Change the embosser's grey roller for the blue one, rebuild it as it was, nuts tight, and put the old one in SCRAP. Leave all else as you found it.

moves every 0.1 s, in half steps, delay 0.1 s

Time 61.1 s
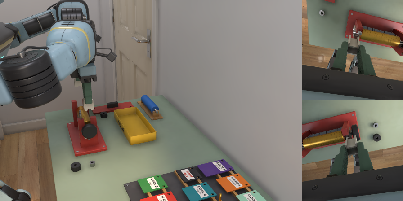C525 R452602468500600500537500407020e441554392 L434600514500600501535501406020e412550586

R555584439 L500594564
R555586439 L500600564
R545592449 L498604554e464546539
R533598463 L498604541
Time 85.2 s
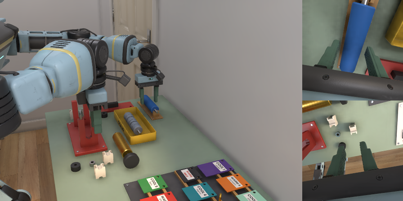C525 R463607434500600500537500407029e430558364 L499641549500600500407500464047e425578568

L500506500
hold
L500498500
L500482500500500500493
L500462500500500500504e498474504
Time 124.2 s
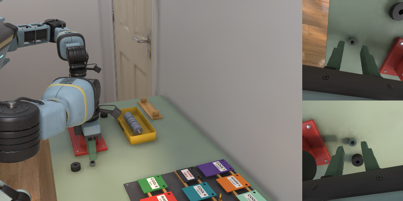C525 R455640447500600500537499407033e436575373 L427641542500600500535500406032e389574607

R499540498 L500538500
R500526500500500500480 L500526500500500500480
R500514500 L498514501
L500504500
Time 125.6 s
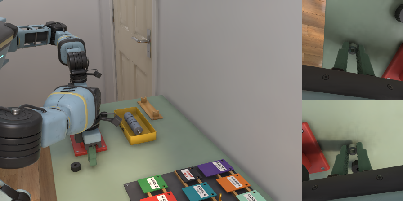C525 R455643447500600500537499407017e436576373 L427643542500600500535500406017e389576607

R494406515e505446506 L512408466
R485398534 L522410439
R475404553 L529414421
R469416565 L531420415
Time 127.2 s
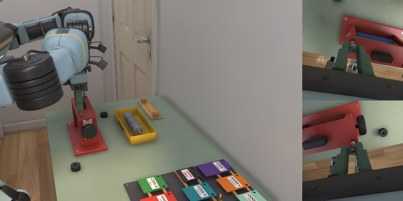C525 R443608470500600499537499407017e441556393 L439608510500600501535500406017e416558583

R500516500 L500516500
R500512500 L500514500
R500508500
hold
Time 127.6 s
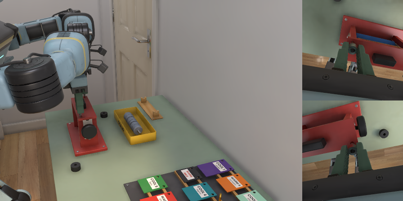C525 R443611470500600499537499407017e442558393 L439611510500600501535500406017e416559583

L500500500
hold
R500502500 L500502500
R500510500 L500510500
R500518500 L500518500
R500520500 L500520500
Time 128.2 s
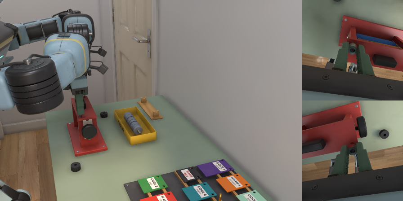C525 R443612470501600499537499407017e442559393 L439613511500600500535500406017e416560583

R500518500501500502513 L500518500501500502513
L500510500
R500502500500500500500 L500504500500500500500
R500500500
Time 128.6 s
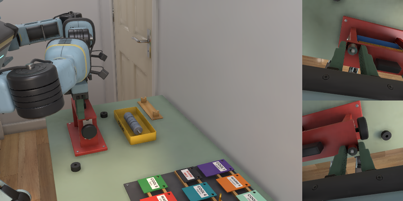C525 R443615470500600500537500407030e442561393 L439616511499600501535501406030e416562583

R500498500 L500498500
R500484500 L500482500
R500466497 L501466502
R499450488 L509454516
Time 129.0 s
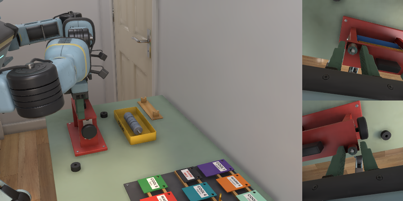C525 R443614470500600500537500407030e442560393 L439615511500600501535501406030e416561583

R499446476500500500515 L519452533500500500515
R500472450 L536470558
R501506427e480504430 L548494579
R498540414e474520415 L550528580e467514539
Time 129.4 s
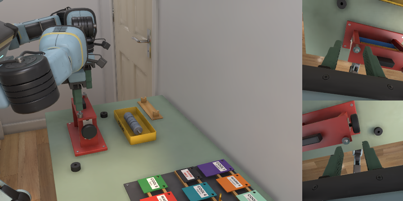C525 R443605465500600500537500407045e440556387 L443606518500600501535501406045e412558587

R498560414 L541558569
R498580424 L526584545
R498588444 L511598522
R499584468 L505590506
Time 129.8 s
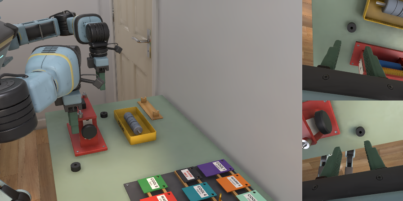C525 R443617447500600500537500407045e434563370 L451617532499600500535501406045e407564594

R499574486 L501576502
R499554496 L499552498
R499534498e500510500 L499534498
R498516501 L500516500
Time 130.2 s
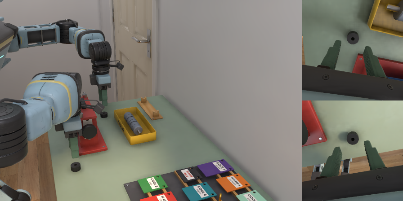C525 R443633442500600500537500407045e432572366 L452633533499600501535501406045e407572594

hold
R500500500 L500500500
hold
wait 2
R500514500 L500514500e502498499
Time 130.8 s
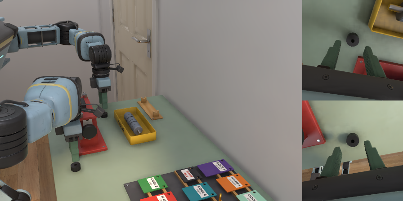C525 R443635442500600500537500407045e432572366 L452635532500600501535501406045e407573594

R500530500 L500530500
R499542498 L500542500
R500546500 L499546498
R500540500 L499538498
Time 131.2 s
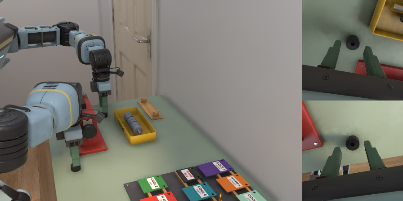C525 R443640442500600500537500407045e432575366 L452641532500600501535501406045e407575594

R500526500500498500479 L500526500500500500479
R499514498 L500514500
hold
hold
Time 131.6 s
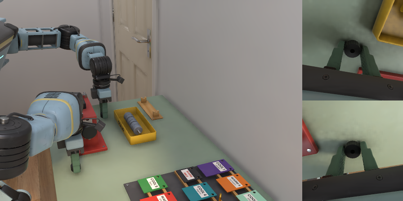C525 R443646442500600500538500407029e432578367 L452647532499600501535501406029e408578593

R500498500 L500498500
R500484500500502500495 L500484500
R501464502 L500464500
R501440502500500500500 L500440500
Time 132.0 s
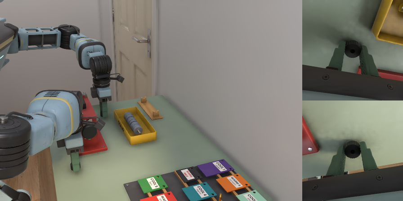C525 R443644442500600500537500407029e432578367 L452645532499600501535501406028e408577593

R501420504500496500500 L498422497500498500500e500462503
R501404519500486500500 L491406484500492500500e501452502
R501398539500474500500 L483398470500486500500e508450491
R502406563500458500500 L471404451500478500500e517452480
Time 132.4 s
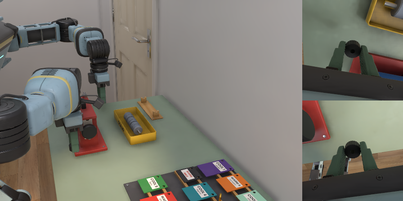C525 R443626445500600500543500410029e433570367 L450627530500600501539500408028e407570594

R502416580500446500500 L462414436500472500500
R502428583500444500500 L460428435501470502500
R501436579500448500500e522462576 L465436439500472500500
R500460564500456500500 L470460450498478501500
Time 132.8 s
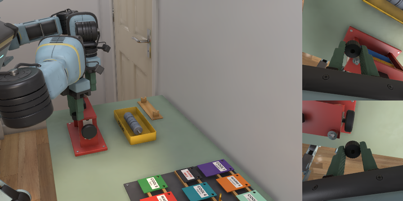C525 R443609461500600500574500432029e439560382 L443610518500600501556501417028e412560588

R501482549500466500500 L477482462498482501500
R500506527500482500500 L486506478
R501520512500492500500 L494518489500496500500
R501518504 L499516496
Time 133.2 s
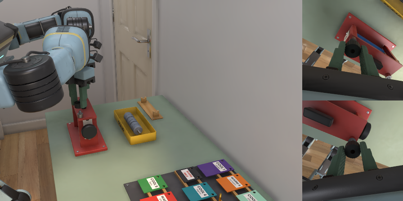C525 R443606470500600499586500449029e442557393 L439607511500600501565501424028e415557583

hold
hold
hold
R500506500 L501508502
R500514500 L501516502
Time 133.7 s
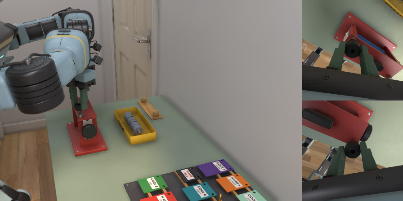C525 R443608471500600499586500450029e442558394 L439608510500600501565501424028e416558583

R500516500 L501518502
R500512500502500499500 L501514502
R500508500 L500508500
hold
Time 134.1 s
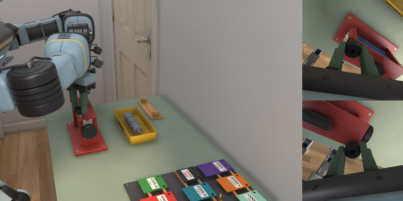C525 R443610471500600500586500450029e442560393 L439611510500600501565501424028e416560583

hold
R500504500500546500500 L501504502500548500500e498500504
R502504499500594500500 L501504502500594500500
R502504499498614501500e498486501 L501504502500614500500
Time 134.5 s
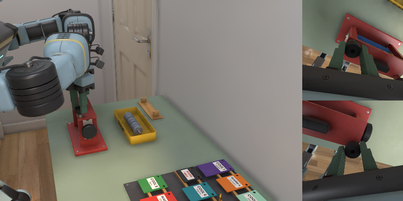C525 R443610471500600500573500431029e442560393 L439611510500600501546501411028e416560583

R502504499498616501500 L501504502500616500500
R500504500500618500500 L501504502500618500500
R500504500500618500500e497488500 L501504502500618500500e500508503
R500504500500616500500 L501504502500616500500
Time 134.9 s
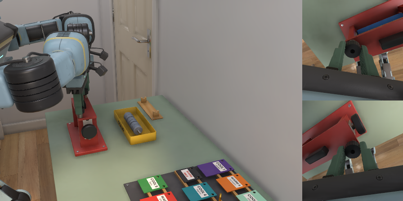C525 R443610470500600500497500400029e442557393 L439612510500600501464501407028e416562583

R500504500500618500500 L501504502500618500500
R500504500500618500500e497486500 L501504502500618500500e500506500
R500504500500616500500 L501504502500618500500
R500504500500616500500 L501504502500616500500
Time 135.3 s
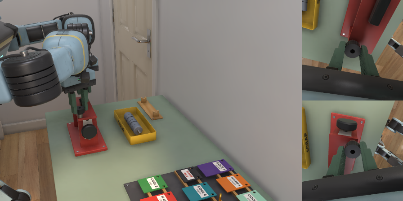C525 R443611470500600500416500446029e441554393 L439612510500600500403500476028e416563583

R500504500501616502500e496484498 L501504502500616500500
R500504500500618500500 L501504502500618500500e500504500
R500504500498618501500 L501504502500618500500
R500504500498616501500 L501504502500618500500
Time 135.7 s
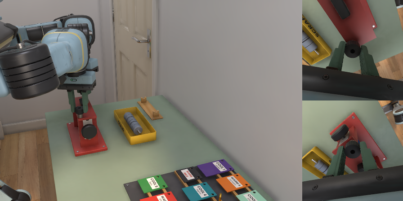C525 R443611470501600500402501518029e440551393 L439612510500600500413500548028e416565583

R501502502500616500500 L501504502500618500500
R501502502500616500500e495482504 L501504502500618500500e500504500
R501502502500616500500 L501504502500616500500
R501502502500616500500 L501504502500616500500
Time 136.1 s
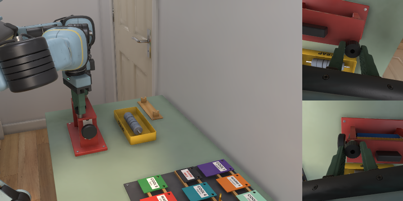C525 R443611470500600500457501590029e439546394 L439612510500600500489500599028e417566583

R501502502501618502500e494478505 L501504502500618500500
R501502502501610502500 L501504502500610500500e500504500
R501502502500582500500 L501504502500582500500
R501502502500548500512 L501504502500550500513
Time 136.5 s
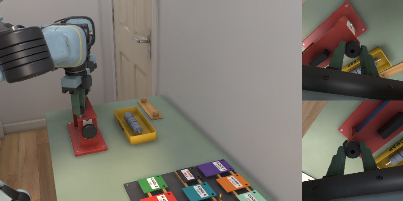C525 R443611470500600500532500595029e438542395 L439612510500600501561500580028e417568583

hold
R500502500500492500500 L500502500500492500500
R500500500500448500500 L500500500500448500500
R500500500500408500500 L500500500500408500500e498492501
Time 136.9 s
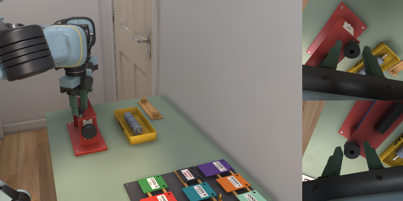C525 R443611471500600500532500595041e438542395 L439612511500600501561500579041e417568583

R500500500500388500500 L502500499500388500500
R500500500500384500500 L502498499500384500500
R500500500500384500500 L500500500500386500500e500494500
R502500499500384500500e503514498 L500500500500384500500
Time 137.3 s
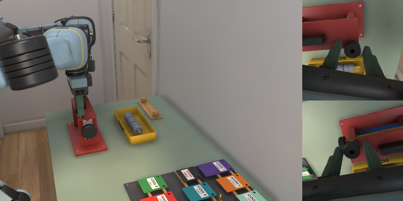C525 R443611471500600499453500588041e439547394 L439612511500600500485500599041e417567583

R500500500500386500500 L500500500500384500500
R500498500502384499500 L500498500500384500500
R500500500500384500500 L498500501500386500500e498492501
R500502500500386500500 L500500500500386500500
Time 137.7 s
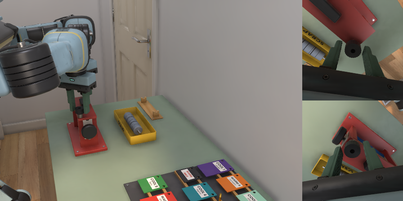C525 R443611471500600500403500522041e440550393 L439612511500600500415500553041e416566583

R500500500500386500500e502512496 L500500500500386500500
R500500500500384500500 L500500500500384500500
R500500500500384500500 L499500498500384500500e500488497
R500502500500384500500 L500500500500384500500
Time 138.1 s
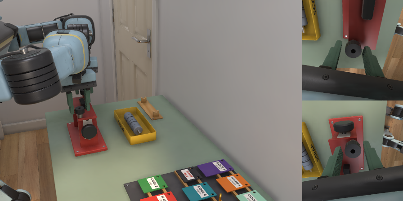C525 R443611471500600499419500442041e441553393 L439612511500600501404501472041e416564583

R500500500500384500500 L500500500500384500500
R500500500500384500500e502510499 L500500500498382501500e498494501
R500500500500384500500 L500500500498382501500
R500500500500384500500 L500500500500384500500
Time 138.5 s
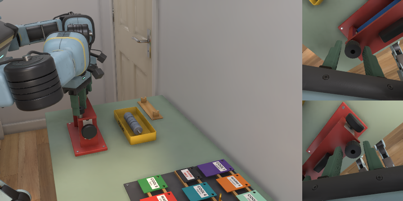C525 R443611471500600500490500400041e441557393 L439612511500600500459500409041e416563583

R500500500500384500500 L500500500500386500500e499486498
R500500500500386500500 L500500500500386500500
R500500500500390500500 L500500500500390500500
R500500500500422500500 L500500500500422500500
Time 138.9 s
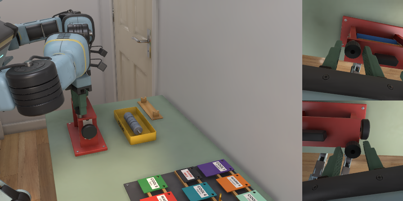C525 R443611471500600500568500427041e442559393 L439612511500600501541501409041e416560583

R500500500500458500482e500498500 L500498500500458500482
R500500500500484500500 L500500500500484500500
L500500500500494500500
R500500500500500500500
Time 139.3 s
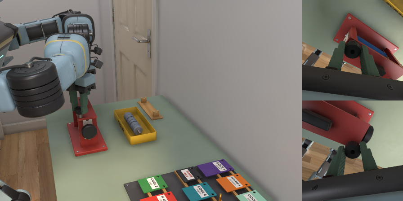C525 R443611471500600500586500449029e442560393 L439612511500600501565501424029e416560583

hold
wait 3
R500500500500546500500 L500502500500548500500e500498500
R500502500500594500500 L500502500500596500500
R500502500500614500500e498488501 L500502500500616500500
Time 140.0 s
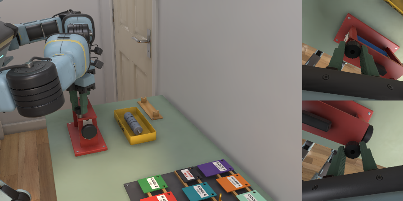C525 R443611471500600500572500431029e442560393 L439612511500600501546501411029e416560583

R500502500498614501500 L500502500500614500500
R498502501500616500500 L500502500500616500500
R498502501500616500500e498486501 L500502500500614500500
R498502501500616500500 L500502503500616500500e500506500
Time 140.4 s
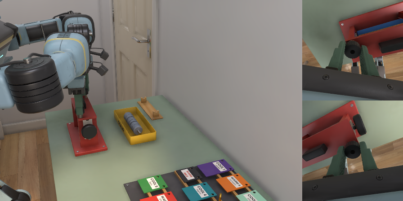C525 R443611470500600500507500400029e442558393 L439612510500600501474501403029e416562583

R498502501500616500500 L500502503500616500500
R498502501500616500500 L500502503500618500500
R498502501501614502500 L500502503500616500500e500506500
R498502501501616502500 L500502503500616500500
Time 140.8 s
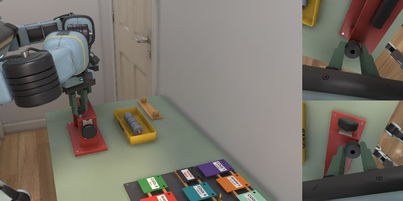C525 R443611470500600499429500429029e441555393 L439612510500600500410500457029e416564583

R500502503500618500500e497484500 L501502502500616500500
R500502503498616501500 L502502503500614500500
R500502503498616501500 L502502503500616500500e500504500
R500502503500616500500 L502502503502616499500
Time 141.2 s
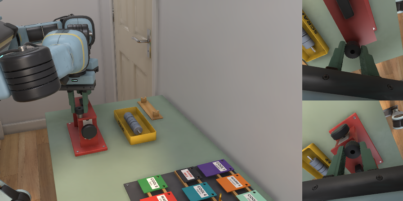C525 R443611470500600499400500507029e441552393 L439612510500600500408500539029e416565583

R501502502500614500500e496480501 L502502503502616499500
R501502502500614500500 L502502503500616500500
R501502502500618500500 L502502503500616500500
R501502502500616500500e494480502 L504502502502614499500e502502496
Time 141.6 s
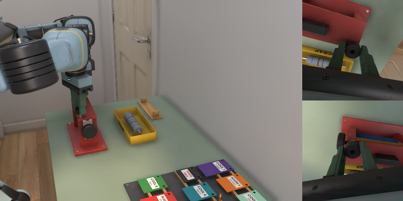C525 R443611470500600499449501586028e440547394 L438612510499600500480500598029e417567583

R501502502500614500500 L503502500500614500500
R501502502500610500500 L503502500500610500500
R501502502500584500500 L503502500499584498500
R501502502500548500513 L503502500499548498512
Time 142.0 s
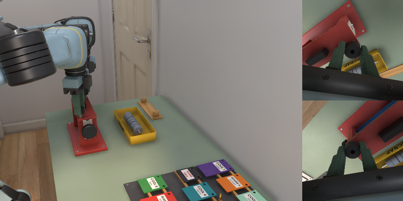C525 R443611470500600499527501596028e439544394 L438612511499600501557500582029e417568583

hold
R500502500500492500500e498496501 L500502500500492500500e498492501
R500500500500448500500e500504497 L500500500500448500500e498490501
R500498500500408500500 L500498500500408500500
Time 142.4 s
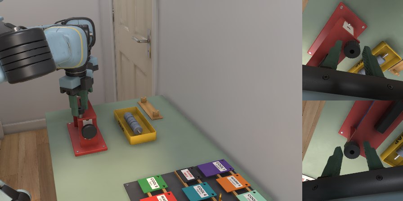C525 R443612471500600499537501593041e439543395 L439613511500600501565500576041e417568583

R500500500500388500500 L500500500500388500500
R500500500500384500500 L500500500500384500500e498492504
R500500500500384500500 L500500500500384500500
R500498500502384499500e503516498 L500500500500384500500
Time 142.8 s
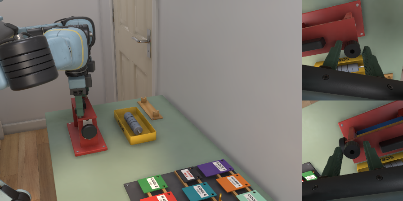C525 R443611471500600499463501593041e440547394 L439613511500600501496499600041e417567583

R500500500500384500500 L500500500500384500500
R500500500500384500500 L500500500500384500500e498490501
R500500500501386502500 L500500500500386500500
R502500499500384500500 L500500500500384500500
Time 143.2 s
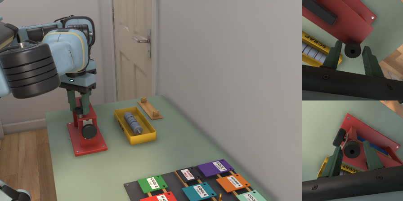C525 R443611471500600500403500523041e441552393 L439612511500600501416500554041e416565583

R502502499500384500500e502512499 L500500500500384500500e500496500
R500500500500384500500 L500500500500384500500
R500500500500386500500 L500500500500384500500e498486501
R500500500500384500500 L500500500500384500500
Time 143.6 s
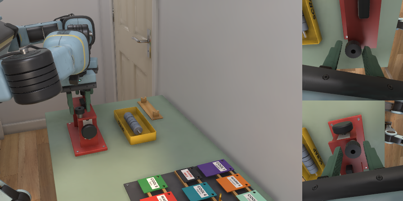C525 R443611471500600499413500451041e441554393 L439612511500600501402500483041e416565583

R500500500500384500500 L500498500500384500500
R500500500500384500500 L500500500498384501500
R498500501501384502500e502510499 L500500500498384501500e499490498
R500500500500384500500 L500500500500384500500
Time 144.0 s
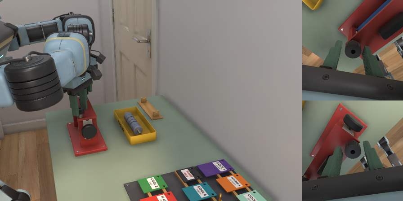C525 R443611471500600499479499402041e442558393 L439612511500600501449501414041e416563583

R500500500500384500500 L500500500500384500500
R500500500500382500500 L500500500500384500500
R500500500500392500500e500506500 L500500500500392500500e500488500
R500500500500424500500 L500500500500422500500
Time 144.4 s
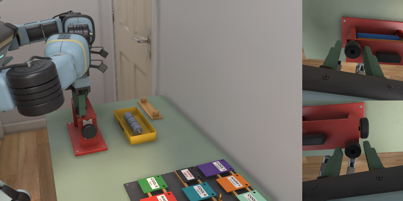C525 R443611471500600500561500420041e442560393 L439612511500600501531501405041e416561583

R500500500500460500482 L500500500500458500483
R500500500500482500500 L500500500500484500500
L500500500500496500500
hold
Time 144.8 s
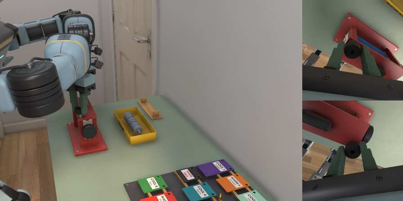C525 R443611471500600499586500449029e442560393 L439612511500600501565501424029e416560583

hold
L500500500500500500494
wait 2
R500500500500546500500 L500500500500546500500
R500500500500594500500 L500500500500594500500
R500500500500614500500e499486498 L500500500500614500500e500506500
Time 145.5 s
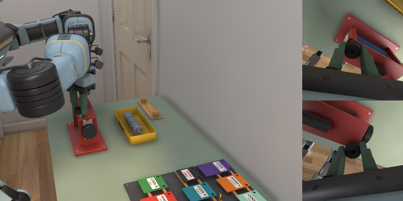C525 R443611471500600499579500439029e442560393 L439612511500600501555501417029e416560583

R500500500500616500500 L500500500500616500500
R500500500500616500500 L498500501500616500500
R498500501500616500500e498486501 L498500501500616500500e500504500
R498500501500616500500 L498500501500616500500
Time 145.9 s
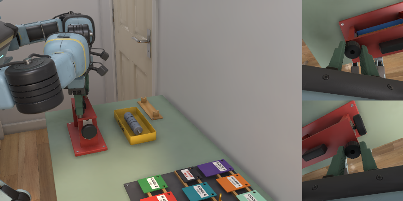C525 R443611470500600500507500400029e442558393 L439612510500600501474501403029e416562583

R498500501500614500500 L500500503500614500500
R498500501500616500500e498486501 L500500503500616500500
R498500501500616500500 L500500503500616500500
R498500501500614500500 L500500503500616500500e500504500
